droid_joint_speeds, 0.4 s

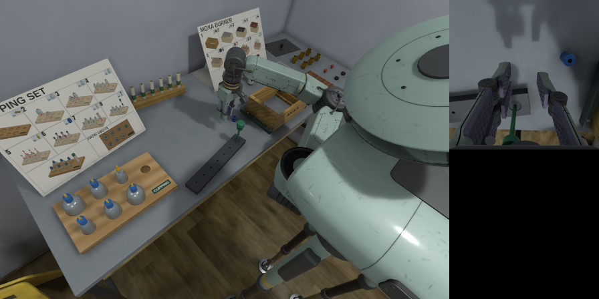R joints 78 97 -76 113 -78 100 -145, 637 -151 914, 0 0 -100, 5 -100 0, 33. Torso joints 619. Base. Camera 164 408 1610, 39 -48 -79, -68 -73 11

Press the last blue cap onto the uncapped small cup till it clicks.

[0.16, -0.13, -0.14, -0.24, -0.21, -0.05, -0.44, 0.73, 0.000, 0.000, 0.000, 0.000]
